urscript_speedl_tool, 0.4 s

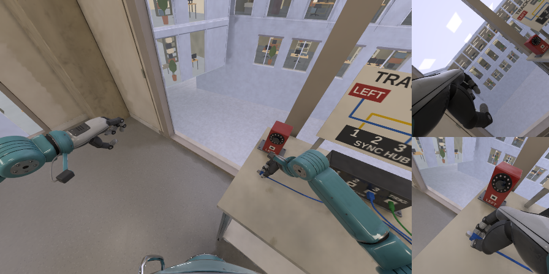R 246 543 314, -42 91 -3, 50 26 82, 9, tips 15 33 125, 24 57 126, 6 57 126. L -291 352 347, 24 82 52, -50 56 -66, 16, tips 17 -25 107, 17 -68 108, 6 -43 74. Base. Head 0 46. Camera 606, 0 72 70, 100 0 0

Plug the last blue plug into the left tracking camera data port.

speedl(in_tool([0.088, 0.018, 0.010, 0.02, 0.05, 0.05]), a=5) # right
rq_move(255) # right
set_thumb([0.000, 0.000, 0.000]) # right
set_index([0.000, 0.000, 0.000]) # right
set_middle([0.000, 0.000, 0.000]) # right
speedl(in_tool([0.000, 0.000, 0.000, 0.00, 0.00, 0.00]), a=5) # left
rq_move(212) # left
set_thumb([0.000, 0.000, 0.000]) # left
set_index([0.000, 0.000, 0.000]) # left
set_middle([0.000, 0.000, 0.000]) # left
set_base([0.000, 0.000, 0.000])
set_head([0.00, 0.00])
